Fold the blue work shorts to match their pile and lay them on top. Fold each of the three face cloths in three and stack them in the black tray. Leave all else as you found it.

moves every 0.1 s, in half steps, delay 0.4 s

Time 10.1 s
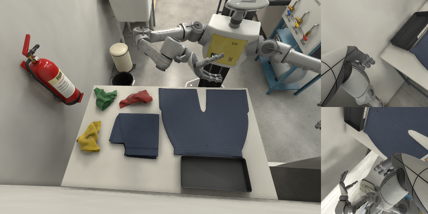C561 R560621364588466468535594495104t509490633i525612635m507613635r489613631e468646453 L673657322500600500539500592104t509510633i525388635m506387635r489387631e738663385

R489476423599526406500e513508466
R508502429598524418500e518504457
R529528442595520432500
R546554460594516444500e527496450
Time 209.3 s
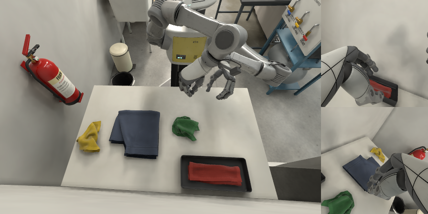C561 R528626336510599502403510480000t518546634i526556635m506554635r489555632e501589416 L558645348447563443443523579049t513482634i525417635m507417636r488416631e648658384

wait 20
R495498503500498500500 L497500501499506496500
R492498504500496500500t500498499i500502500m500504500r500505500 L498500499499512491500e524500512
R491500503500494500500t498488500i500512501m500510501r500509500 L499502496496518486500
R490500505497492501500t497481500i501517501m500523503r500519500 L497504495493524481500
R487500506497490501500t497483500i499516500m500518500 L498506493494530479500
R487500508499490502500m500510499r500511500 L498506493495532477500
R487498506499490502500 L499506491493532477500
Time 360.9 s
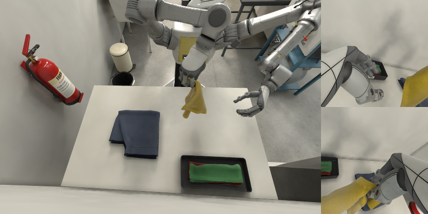C561 R528622343500600500431500428000t516537635i526553635m506554636r489552632e476586417 L591664340414550498498500600040t514477634i525421635m507421635r489421631e676599432

Rt504535485
Rt504535485
Rt504535485
Rt504535485
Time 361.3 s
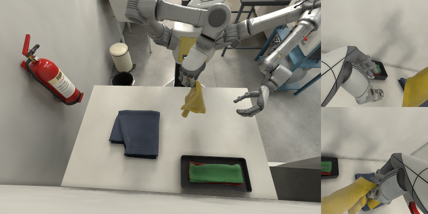C561 R528622343500600500431500428000t516537635i526553635m506554636r489552632e476586417 L591664340414550498498500600040t514477634i525421635m507421635r489421631e676599432

Rt504535485
Rt504535485
Rt504535485
Rt504535485
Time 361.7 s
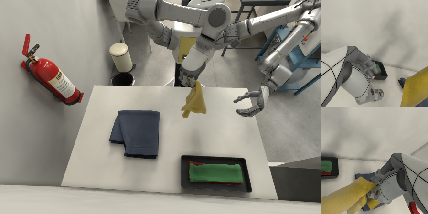C561 R528622343500600500431500428000t516537635i526553635m506554636r489552632e476586417 L591664340414550498498500600040t514477634i525421635m507421635r489421631e676599432

Rt504535485
Rt504535485
Rt504535485
Rt504535485
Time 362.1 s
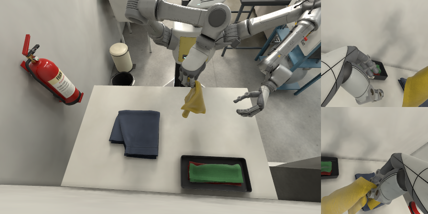C561 R528622343500600500431500428000t516537635i526553635m506554636r489552632e476586417 L591664340414550498498500600040t514477634i525421635m507421635r489421631e676599432

Rt504535485
Rt504535485
Rt504535485
Rt504535485
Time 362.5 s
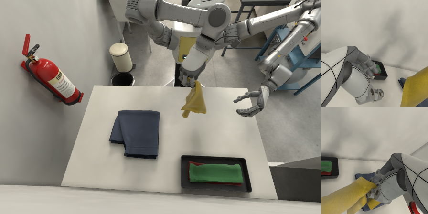C561 R528622343500600500431500428000t516537635i526553635m506554636r489552632e476586417 L591664340414550498498500600040t514477634i525421635m507421635r489421631e676599432

Rt504535485
Rt504535485
Rt504535485
Rt504535485
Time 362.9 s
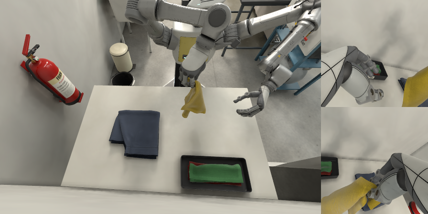C561 R528622343500600500431500428000t516537635i526553635m506554636r489552632e476586417 L591664340414550498498500600040t514477634i525421635m507421635r489421631e676599432

Rt504535485
Rt504535485
Rt504535485
Rt504535485
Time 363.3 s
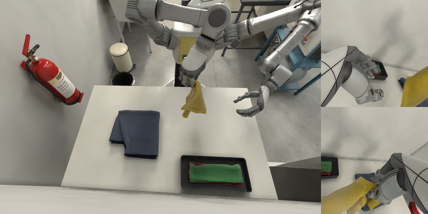C561 R528622343500600500431500428000t516537635i526553635m506554636r489552632e476586417 L591664340414550498498500600040t514477634i525421635m507421635r489421631e676599432

R497498503t504535485 L496496501500502500500
R494498500501506498500t504535485 L494492498499508496500
R490498499503512499500t504535485 L496486494499514491500
R487498496503518497500t504535485e520496498 L494480492499520485500
